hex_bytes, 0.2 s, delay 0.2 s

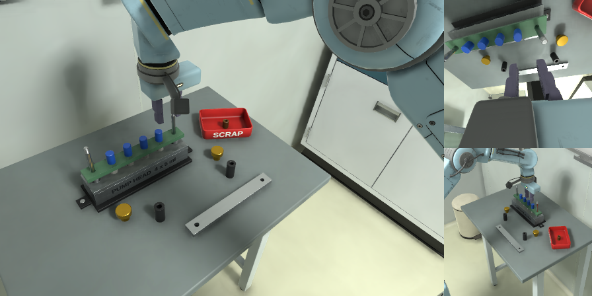R -83 370 462, 0 100 0, 75 0 66, 28. Camera 527, 6 69 72, 100 -8 0

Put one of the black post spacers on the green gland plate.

67997E8ED8058088169B2
